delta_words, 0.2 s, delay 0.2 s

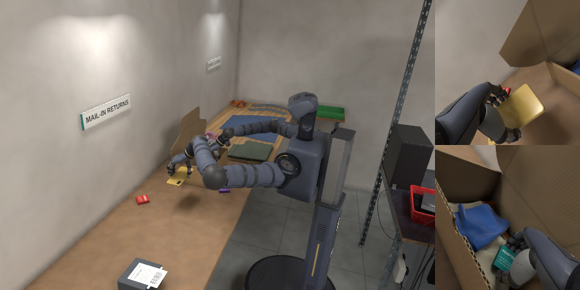R -20 898 1725, -2 100 0, -99 -2 -13, 45, tips 15 13 124, 21 72 126, 4 72 125, -13 72 121, -28 67 109. L -159 771 1360, -1 100 0, 92 1 -38, 69, tips 15 -5 124, 21 -90 126, 4 -90 125, -13 -85 122, -27 -84 111. Base. Camera 1742, 1 41 91, 100 -3 0

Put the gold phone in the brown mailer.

R right 1 down 5 near 1 ccw 1 tipright 1 close 15t501515498i500491498m500495499r500499500l500500500 L up 1 close 15t500474497i499515500m500510498r500502500l499499499 B500500500
